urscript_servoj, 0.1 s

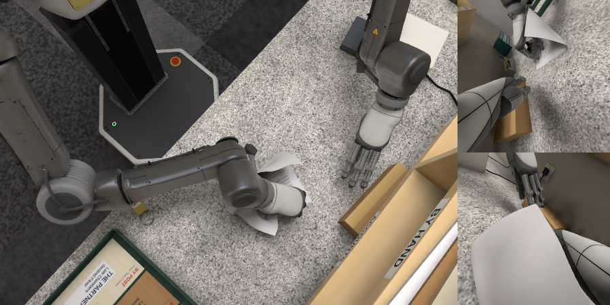R joints 34 28 -52 95 23 -59 34, 658 -74 17, 2 1 -100, 88 48 2, 18, tips 15 26 134, 17 73 136, 7 47 80, -11 44 72. L joints 88 42 -131 85 48 4 23, 726 164 62, 30 14 -94, -19 98 9, 40, tips 30 -104 101, 29 -155 105, 5 -166 110, -19 -156 105. Torso joints 851. Camera 623 -233 953, -15 17 -97, 75 66 -1
servoj([0.5990, 0.4916, -0.9126, 1.6535, 0.4092, -1.0313, 0.5941]) # right
rq_move(212) # right
set_thumb([0.015, 0.026, 0.134]) # right
set_index([0.017, 0.073, 0.136]) # right
set_middle([0.007, 0.047, 0.080]) # right
set_ring([-0.011, 0.044, 0.072]) # right
servoj([1.5298, 0.7395, -2.2812, 1.4758, 0.8320, 0.0665, 0.3942]) # left
rq_move(158) # left
set_thumb([0.030, -0.104, 0.101]) # left
set_index([0.029, -0.155, 0.105]) # left
set_middle([0.005, -0.166, 0.110]) # left
set_ring([-0.019, -0.156, 0.105]) # left
set_torso([0.851])

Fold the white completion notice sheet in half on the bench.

servoj([0.5961, 0.4908, -0.9134, 1.6486, 0.4067, -1.0251, 0.5933]) # right
rq_move(242) # right
set_thumb([0.016, 0.036, 0.132]) # right
set_index([0.018, 0.064, 0.134]) # right
set_middle([0.007, 0.047, 0.077]) # right
set_ring([-0.011, 0.044, 0.069]) # right
servoj([1.5305, 0.7384, -2.2832, 1.4742, 0.8330, 0.0683, 0.3948]) # left
set_thumb([0.030, -0.104, 0.102]) # left
set_ring([-0.019, -0.157, 0.105]) # left
